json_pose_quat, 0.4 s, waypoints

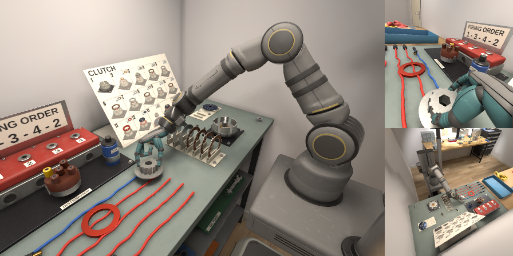R 484 222 46, -34 46 -82, 81 59 -1, 30, tips 13 10 105, 13 69 105, 5 37 56. Base. Camera 121 536 452, 48 -72 -51, -82 -57 3
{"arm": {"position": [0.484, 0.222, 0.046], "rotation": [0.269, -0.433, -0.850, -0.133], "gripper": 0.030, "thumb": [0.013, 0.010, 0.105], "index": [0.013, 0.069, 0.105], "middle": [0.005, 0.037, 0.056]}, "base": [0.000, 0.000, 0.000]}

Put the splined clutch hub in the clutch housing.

{"arm": {"position": [0.483, 0.215, 0.062], "rotation": [0.266, -0.437, -0.849, -0.133], "gripper": 0.016, "thumb": [0.014, 0.023, 0.104], "index": [0.014, 0.056, 0.104], "middle": [0.005, 0.038, 0.053]}}
